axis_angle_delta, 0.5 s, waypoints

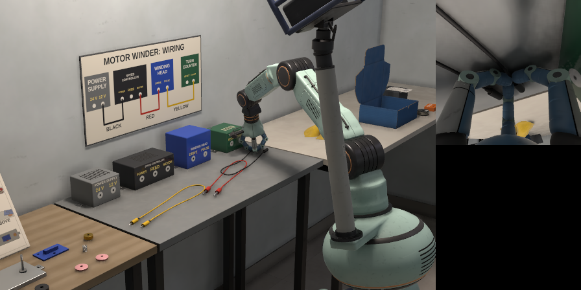R 562 -303 800, 5 -26 -97, 61 -75 24, 2, tips 0 -2 131, 11 8 132, -9 5 130. Base. Camera -852 1686 1616, 60 -74 -31, -78 -63 0

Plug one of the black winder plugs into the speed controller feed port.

position: -0.1 -0.1 1.6; rotation: -0.88 -0.28 -0.38 0.1; gripper: 0.0; thumb: 0.0 0.5 -0.3; index: -0.8 -0.6 -0.5; middle: 0.5 -0.3 -0.3
base: 0.0 0.0 0.0
